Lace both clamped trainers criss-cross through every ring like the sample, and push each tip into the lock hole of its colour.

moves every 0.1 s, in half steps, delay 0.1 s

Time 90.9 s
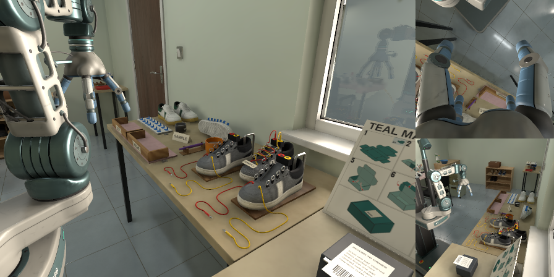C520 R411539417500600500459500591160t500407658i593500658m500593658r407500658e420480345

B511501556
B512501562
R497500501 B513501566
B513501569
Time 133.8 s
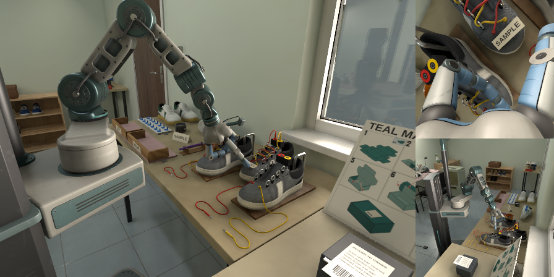C520 R514594456534591523424541450000t500492627i623500639m500509627r377500639e447479433

R508498485i496500503e501504492
R513496476i496500503m500495496r506500505e501506486
R517488473t500503497i493500505r507500505
R516476476t500504497i493500505m500494495r507500505
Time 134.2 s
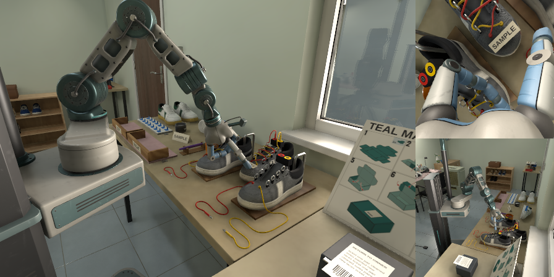C520 R516593453534591523424541449000t500493628i617500644m500508628r383500644e447479432

R515458477i493500505m500494494r507500505
R507446474500500506500i493500505r507500505
R498440460497502515500i493500505r507500504
R491440440495506528500t500504496i493500504m500493494
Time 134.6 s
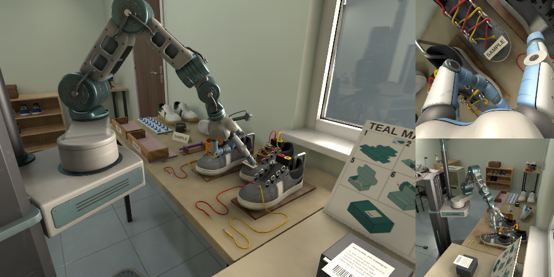C520 R519585447533591523424540449000t500493628i610500649m500508628r391500650e445476429

R484444422493510535500t500505495m500492492r503500502
R477452407492510538500r504500502
R472462395492512531500t500506495i497500501m500491492
R468474384491512521500t500506494m500491491r501500500e498496473
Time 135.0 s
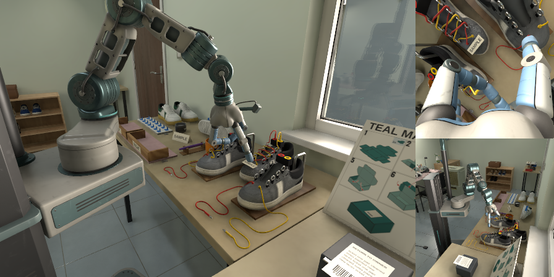C520 R515573432513598517414520453000t500493628i603500653m500508628r397500653e446472426

R465482378492512512500i499500500m500490490r500500499e495494473
R464486373491512508500i501500500e498490476
R467488374490512506500t500507493m500489489e505488478
R466490372490512506500e511490475
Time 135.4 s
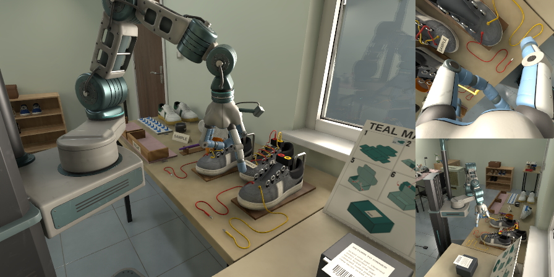C520 R507569406505599511409509460000t500493628i601500654m500508628r399500654e445470421

R464488373490514506500i499500500m500488488r501500501e518492475
R464488373490514506500e521496472
R469488382491512505500t500508492i497500501m500487487r502500502e522498471
R472486395493508504500e524500469
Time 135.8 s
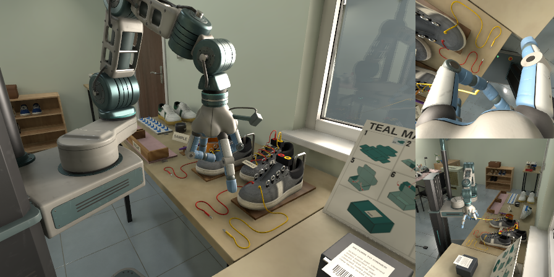C520 R500566379502600504405503469000t500493628i601500654m500508628r399500654e448468415

R480486415494506502500t500507493i497500502m500489489r503500501
R486484433m500488488
R489486452i498500501m500489489r502500501
R493490467t500505495i498500501m500492492r502500501
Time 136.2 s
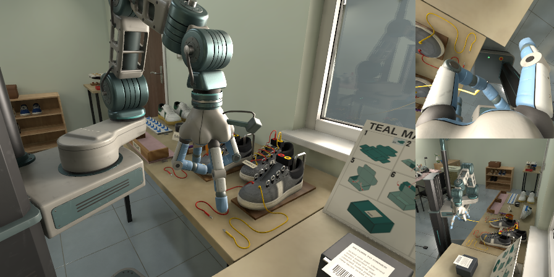C520 R495563360500600500404500473000t500493628i598500656m500508628r402500655e452468409

R496494483t500504496m500494494
Rr501500500
hold
Rr499500500
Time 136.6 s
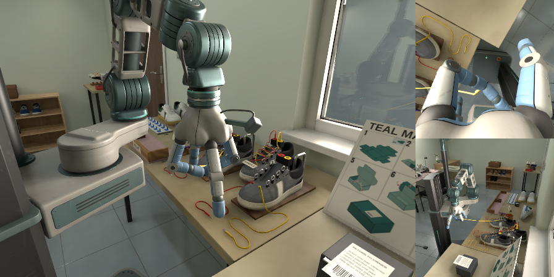C520 R494562355500600500404500473000t500493628i596500656m500508628r404500656e453468407

hold
hold
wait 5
R504498515
R508496535500498500500
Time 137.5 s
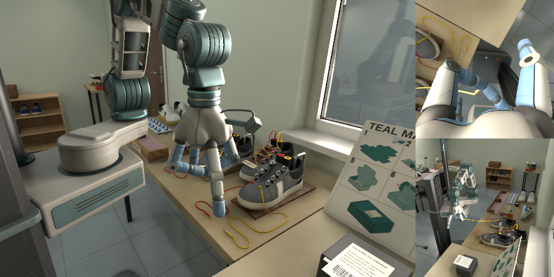C520 R494562355500600500404500473000t500493628i596500656m500508628r403500656e453468407

R513496565500490500500
R518498590500478500500
R519500604500452500500
R520506608501426502500
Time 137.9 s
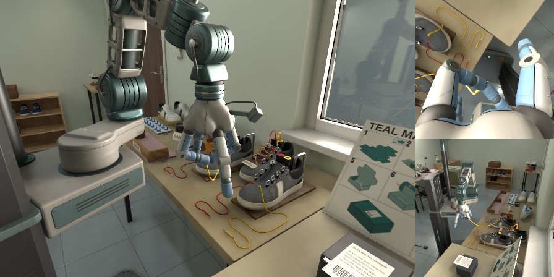C520 R497561370500600499408500461000t500493628i596500656m500508628r403500656e449467414

R522510610501408502500i501500499m500493493
R523512608501398502500t500505495m500492492
R522512610500394500500t500506495m500491491
R520512608502394499500t500507494m500489490
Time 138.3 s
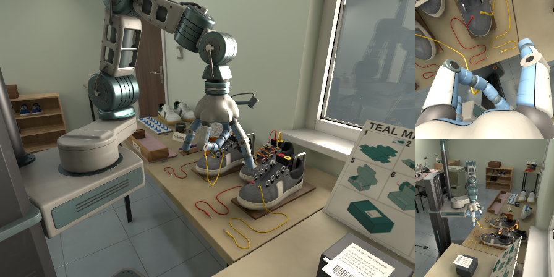C520 R502563394499600499454499411000t500493628i597500656m500508628r403500656e445466422

R522510607503394500500t500507493m500488488e494510524
R523512608501394502500t500508492m500487487e499514524
R522512610500394500500
R522512610502394499500
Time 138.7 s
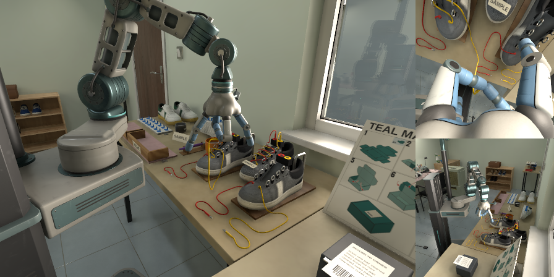C520 R507566417499600499532500405000t500493628i597500656m500508628r403500656e443468428

R522512607503396500500
R522512607503396500500
R523512608502394499500
R523512608502394499500
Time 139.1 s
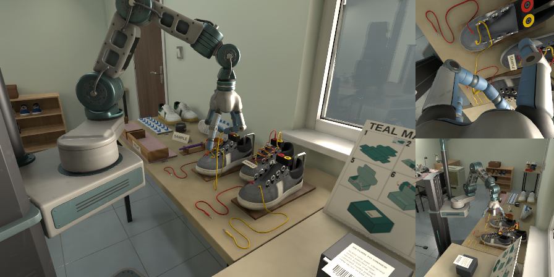C520 R511568441499600500590501456000t500493628i597500656m500508628r403500656e447470435

R522514607500398500500
R521516603500404500500
R523520590502424499500e528534539
R526524575502448499500e532534535
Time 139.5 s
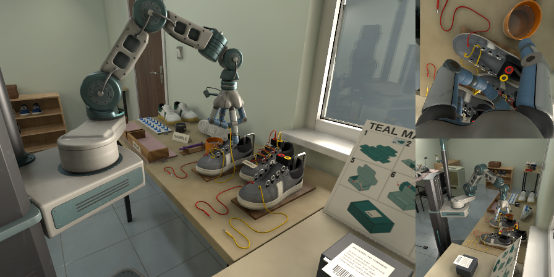C520 R516571463499600499596501527000t500493628i597500656m500508628r403500656e453475444

R524530556502474499500e532530528
R524534538502492499500
R515530521t500507493m500488488
R508522509i499500501m500489489
